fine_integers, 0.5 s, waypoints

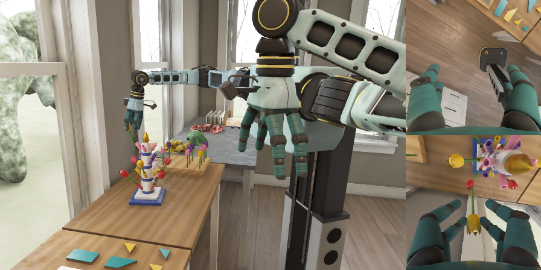R 478 -513 313, 18 -6 -98, 33 95 0, 40, tips 19 -28 131, 19 28 131, -19 19 132, -19 -19 131. L 297 331 449, 0 0 -100, 0 -100 0, 112, tips 19 66 131, 19 -66 131, -19 -66 131, -19 66 131. Base. Camera 537 721 604, -29 -92 -26, -96 30 1
47825,-51295,31268,4879,29142,-441,4031,1860,-2827,13115,1857,2824,13082,-1857,1854,13163,-1857,-1858,13126,29693,33052,44944,-31389,5,15,11170,1857,6610,13104,1857,-6614,13101,-1857,-6613,13102,-1857,6613,13102,0,0,0

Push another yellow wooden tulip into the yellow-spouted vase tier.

53489,-46552,27983,7265,32605,-441,4068,1825,-2801,13057,1857,2850,13093,-1857,399,12666,-1857,-477,12660,29667,33149,44926,-31405,1,16,11170,1857,6612,13103,1857,-6613,13101,-1857,-6613,13101,-1857,6616,13100,-10,-2,0
